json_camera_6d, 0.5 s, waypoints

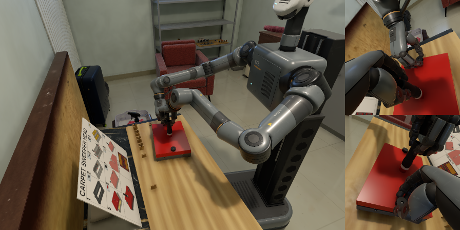R -33 38 1148, 23 82 53, -9 56 -82, 17, tips 17 27 123, 25 60 124, 6 61 124, -14 43 56. L -15 37 1014, 3 84 55, 66 40 -64, 16, tips 17 -31 123, 25 -64 125, 6 -63 124, -13 -40 58. Base. Camera 748, -3 -83 -56
{"right": {"position": [-0.033, 0.038, 1.148], "rotation": [0.969, -0.142, -0.204, -0.091, 0.560, -0.823], "gripper": 0.017, "thumb": [0.017, 0.027, 0.123], "index": [0.025, 0.060, 0.124], "middle": [0.006, 0.061, 0.124], "ring": [-0.014, 0.043, 0.056]}, "left": {"position": [-0.015, 0.037, 1.014], "rotation": [0.755, -0.376, 0.538, 0.656, 0.400, -0.640], "gripper": 0.016, "thumb": [0.017, -0.031, 0.123], "index": [0.025, -0.064, 0.125], "middle": [0.006, -0.063, 0.124], "ring": [-0.013, -0.040, 0.058]}, "base": [0.000, 0.000, 0.000]}

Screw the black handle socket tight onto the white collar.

{"right": {"position": [-0.033, 0.038, 1.148], "rotation": [0.969, -0.143, -0.203, -0.090, 0.560, -0.824], "gripper": 0.002, "thumb": [0.018, 0.037, 0.121], "index": [0.025, 0.057, 0.123], "middle": [0.006, 0.055, 0.121], "ring": [-0.013, 0.043, 0.056]}, "left": {"position": [-0.017, 0.037, 1.013], "rotation": [0.936, 0.180, -0.302, -0.351, 0.523, -0.777], "gripper": 0.001, "thumb": [0.019, -0.044, 0.119], "index": [0.024, -0.056, 0.122], "middle": [0.006, -0.057, 0.121], "ring": [-0.013, -0.042, 0.056]}, "base": [0.000, 0.000, 0.000]}
